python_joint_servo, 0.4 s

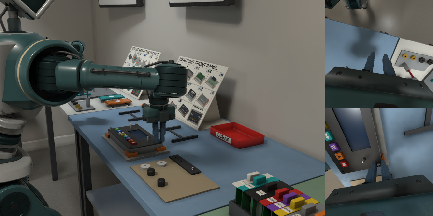R joints 87 48 -102 108 -96 78 -17, 430 -198 52, 0 0 -100, 98 -20 0, 14. L joints 83 74 -82 112 89 -92 27, 401 353 130, -1 0 -100, 19 98 0, 23. Torso joints 385. Base. Camera -311 -1129 507, 61 75 -27, 78 -63 0
right.servo_j([1.527, 0.835, -1.774, 1.892, -1.676, 1.354, -0.296])
right.gripper.move(0.014)
left.servo_j([1.446, 1.294, -1.430, 1.956, 1.552, -1.606, 0.467])
left.gripper.move(0.023)
torso.move(0.385)
base.move(0.000, 0.000, 0.000)

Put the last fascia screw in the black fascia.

right.servo_j([1.542, 0.843, -1.764, 1.901, -1.660, 1.373, -0.298])
right.gripper.move(0.026)
